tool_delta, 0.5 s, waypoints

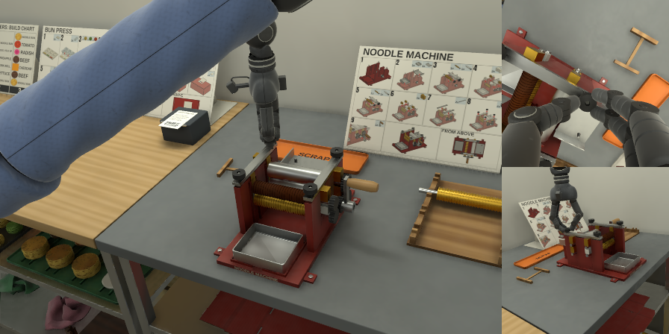R -16 576 1067, 0 100 0, 2 0 100, 16, tips 0 -19 175, 15 19 177, -15 19 177. Base. Camera 760, -6 52 85, 99 11 0

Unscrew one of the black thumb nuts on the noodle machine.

R498501498500501393485t500517493i500485495m500485495
